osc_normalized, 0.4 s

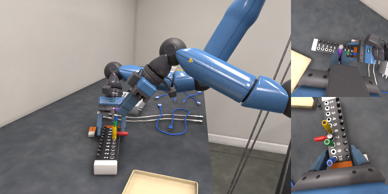R 528 -322 27, 19 48 -86, 93 -36 0, 70. L 520 -237 143, 52 -29 -80, -36 -93 11, 12. Camera 733 334 375, -43 -85 -30, -90 43 6

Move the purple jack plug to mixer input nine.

[-0.072, -0.168, 0.006, 0.118, -0.045, -0.002, -0.49, -0.079, -0.209, 0.002, 0.000, 0.000, 0.001, 1.00]
